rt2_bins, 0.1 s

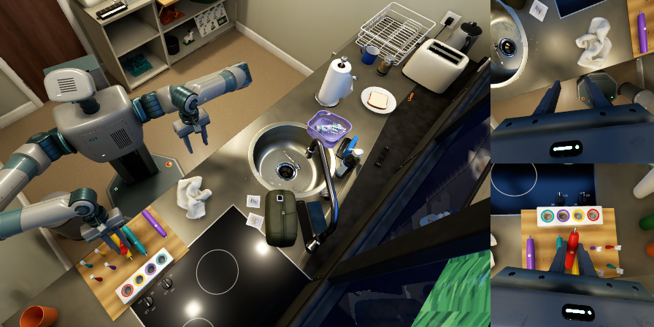R 611 -110 1016, 42 1 -91, 6 -100 2, 25. L 407 310 1118, 9 1 -100, 8 -100 0, 60. Base. Camera 996 142 2065, -39 27 -88, 51 86 4

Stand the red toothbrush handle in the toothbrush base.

0 137 123 131 128 109 123 255 128 128 128 128 128 128 136 128 128 128
